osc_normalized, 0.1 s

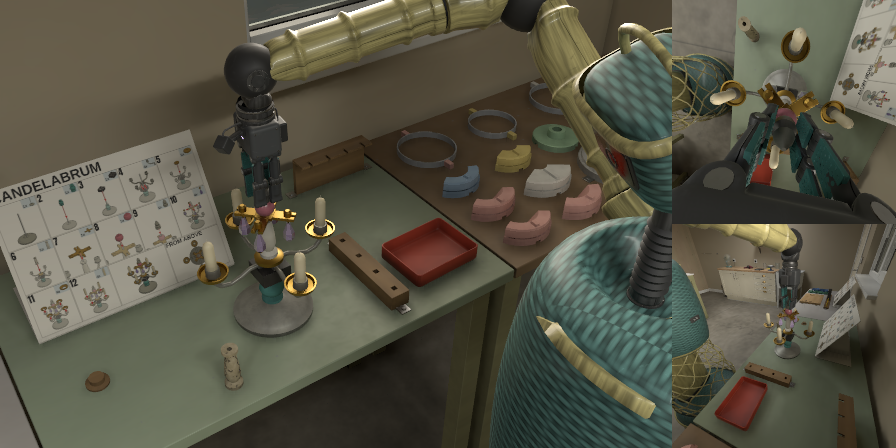R 714 50 294, -1 -1 -100, 95 -30 0, 27. Camera -168 734 1062, 57 -56 -61, -71 -71 -1

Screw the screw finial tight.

[0.002, -0.002, 0.000, -0.001, -0.002, -0.311, 0.62]
